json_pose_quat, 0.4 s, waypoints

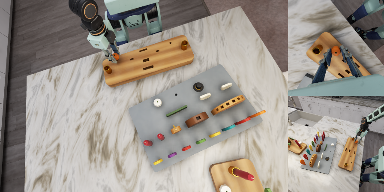R 355 -105 76, 0 0 -100, -90 43 0, 35. Camera 811 76 700, -33 -11 -94, 16 97 -17
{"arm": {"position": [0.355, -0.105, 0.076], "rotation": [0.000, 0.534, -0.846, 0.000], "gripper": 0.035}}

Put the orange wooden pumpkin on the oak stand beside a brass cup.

{"arm": {"position": [0.355, -0.105, 0.066], "rotation": [0.000, 0.534, -0.846, -0.001], "gripper": 0.026}}
